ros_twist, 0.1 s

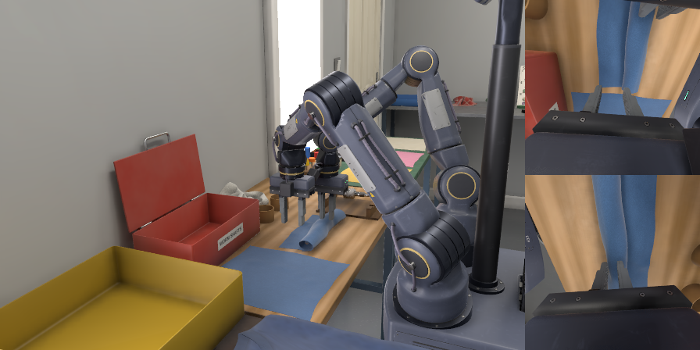R 397 -130 51, 0 0 -100, 100 0 0, 17. L 445 0 77, 0 0 -100, -100 0 0, 38. Camera -61 1112 560, 45 -85 -28, -89 -46 -4

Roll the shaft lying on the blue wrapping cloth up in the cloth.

right_twist: {linear: {x: 0.034, y: 0.000, z: -0.001}, angular: {x: 0.00, y: 0.00, z: 0.00}}
right_gripper: {position: 0.017}
left_twist: {linear: {x: 0.000, y: 0.000, z: 0.000}, angular: {x: 0.00, y: 0.00, z: 0.00}}
left_gripper: {position: 0.038}
